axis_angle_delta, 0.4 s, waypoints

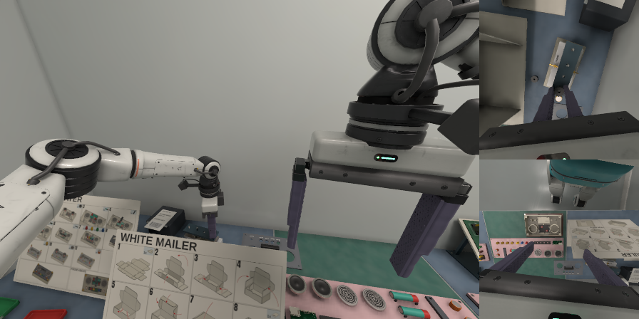R 367 -63 1179, 0 0 -100, 0 100 0, 128. L 570 259 916, 0 0 -100, 91 42 0, 25. Base. Camera 158 28 1390, 88 28 -38, 30 -95 0

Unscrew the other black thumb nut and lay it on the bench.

right position: 0.0 0.0 0.0
left position: 0.0 -0.1 0.0; rotation: -0.01 0.00 1.00 4.7; gripper: 4.0
base: 0.0 0.0 0.0
